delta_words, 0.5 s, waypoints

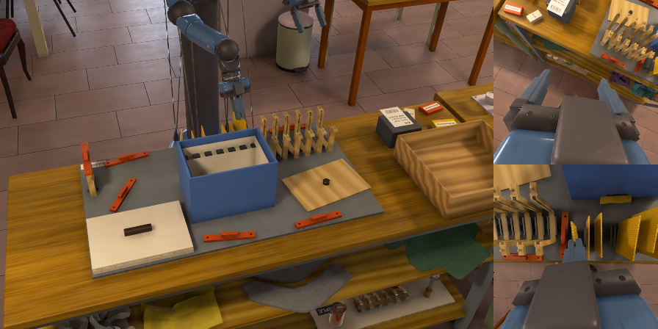R -4 1048 1481, 20 90 -39, -90 0 -44, 2. L 265 905 1870, 34 77 -54, -85 0 -53, 94. Base. Camera 1200, 1 65 76, 100 -2 0

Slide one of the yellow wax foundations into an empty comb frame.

R right 119 up 131 away 18 tipnear 3 cw 5 tipright 1 open 2 L right 0
